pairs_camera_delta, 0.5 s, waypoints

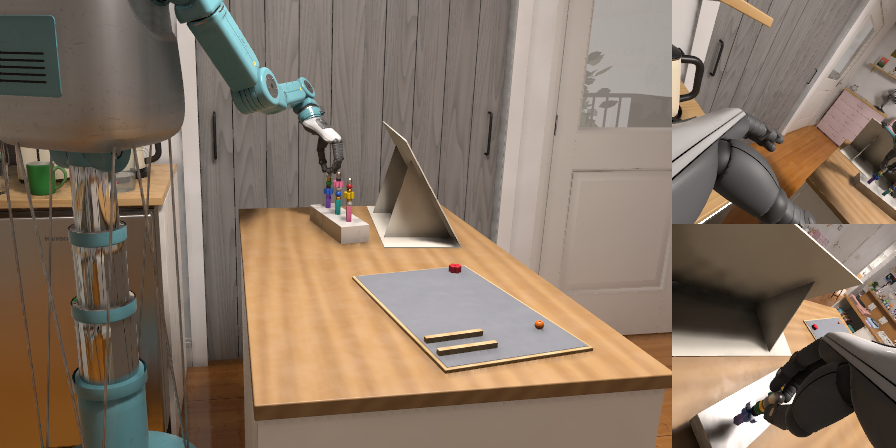R -20 -152 1696, -2 96 27, 71 20 -67, 12, tips 15 34 124, 23 62 125, 6 60 125. L -680 -326 1746, 84 47 -26, -36 12 -93, 96, tips 15 12 123, 21 -106 124, 4 -106 125. Base. Camera 463, 2 -96 -27

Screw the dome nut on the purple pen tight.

R: position x=-1 y=+2 z=-3 rotation rx=+1.2 ry=-58.6 rz=-16.1 grip=+5 thumb thumb_x=+0 thumb_y=-2 thumb_z=+0 index index_x=+0 index_y=+2 index_z=+0 middle middle_x=+0 middle_y=+3 middle_z=+0 | L: position x=+0 y=+0 z=-1 rotation rx=+0.1 ry=+0.0 rz=+0.0 thumb thumb_x=+0 thumb_y=+0 thumb_z=+0 | base forward=+0 left=+0 turn_left=+0.0
